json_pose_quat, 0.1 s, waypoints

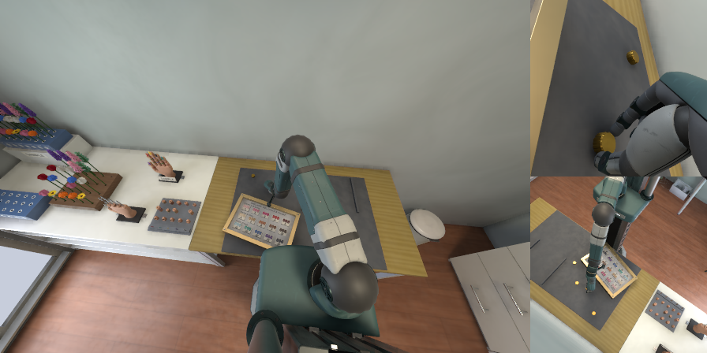R 546 196 28, 18 -21 -96, 74 67 0, 12, tips 15 28 124, 15 66 126, 6 44 75. Base. Camera 11 181 967, 56 6 -83, 11 -99 0
{"arm": {"position": [0.546, 0.196, 0.028], "rotation": [0.127, 0.400, 0.906, -0.058], "gripper": 0.012, "thumb": [0.015, 0.028, 0.124], "index": [0.015, 0.066, 0.126], "middle": [0.006, 0.044, 0.075]}, "base": [0.000, 0.000, 0.000]}

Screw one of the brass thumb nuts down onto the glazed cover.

{"arm": {"position": [0.545, 0.197, 0.024], "rotation": [0.124, 0.400, 0.906, -0.055], "gripper": 0.000, "thumb": [0.015, 0.029, 0.124], "index": [0.015, 0.061, 0.125]}}
